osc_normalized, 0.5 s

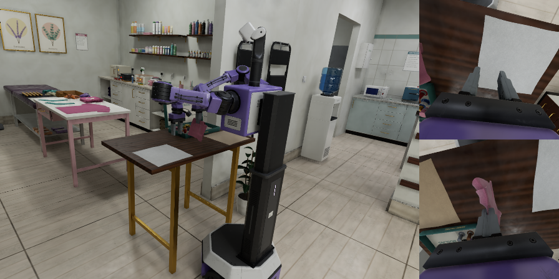R 440 21 159, 0 0 -100, 0 100 0, 3. L 415 231 123, 0 0 -100, 0 100 0, 41. Base. Camera -735 1213 579, 63 -71 -31, -73 -68 7

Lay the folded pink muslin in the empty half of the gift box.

[0.143, -0.308, 0.052, 0.001, -0.024, 0.000, 1.00, 0.000, 0.000, 0.000, 0.000, 0.000, 0.000, 0.13, 0.000, 0.000, 0.000]
